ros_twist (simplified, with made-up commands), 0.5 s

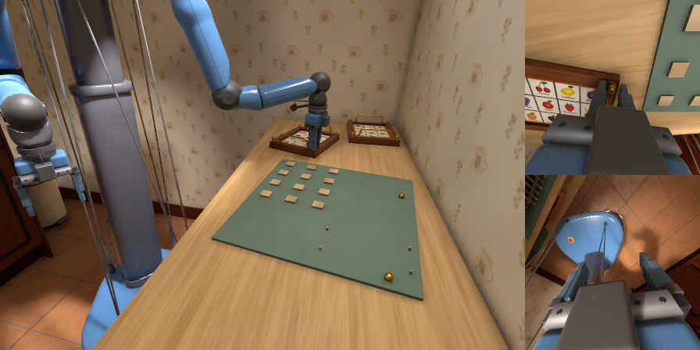R 159 -210 855, 0 0 -100, 0 -100 0, 94. L 271 598 851, 0 0 -100, 29 -96 0, 24. Base. Camera 945 -206 1233, -69 57 -44, 63 77 0

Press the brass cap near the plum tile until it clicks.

right_twist: {linear: {x: 0.000, y: 0.000, z: 0.000}, angular: {x: 0.00, y: 0.00, z: 0.00}}
right_gripper: {position: 0.094}
left_twist: {linear: {x: 0.000, y: 0.000, z: 0.023}, angular: {x: 0.00, y: 0.00, z: 0.00}}
left_gripper: {position: 0.024}
cmd_vel: {linear: {x: 0.000, y: 0.000}, angular: {z: 0.000}}
